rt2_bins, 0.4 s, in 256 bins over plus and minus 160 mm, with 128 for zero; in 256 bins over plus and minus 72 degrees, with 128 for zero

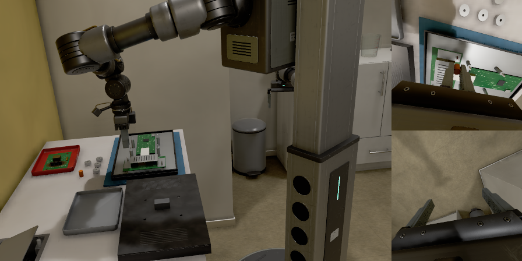R 425 -503 25, 0 0 -100, 74 68 0, 110. L 446 358 102, 0 0 -100, 82 -58 0, 14. Base. Camera -702 972 645, 72 -59 -37, -65 -76 -6

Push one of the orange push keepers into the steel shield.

0 128 128 128 128 128 128 0 130 129 105 128 128 128 255 128 128 128
